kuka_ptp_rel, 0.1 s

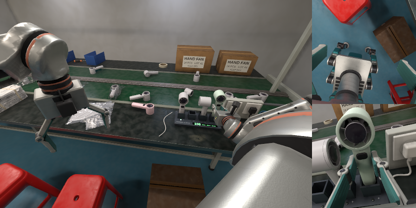R joints 42 101 -89 126 3 -88 -22, 424 -710 131, 69 -67 -26, -70 -72 0, 32. L joints 104 7 -83 89 -123 122 -139, 495 -22 272, 0 0 -100, 0 -100 0, 144. Torso joints 252. Camera 135 -51 603, 66 -47 -59, -58 -81 0

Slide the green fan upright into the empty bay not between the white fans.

R: PTP_REL {A1 -0.28, A2 -0.80, A3 -0.47, A4 -0.67, A5 -0.48, A6 -0.85, A7 0.94}
R: GRIP(0.0)
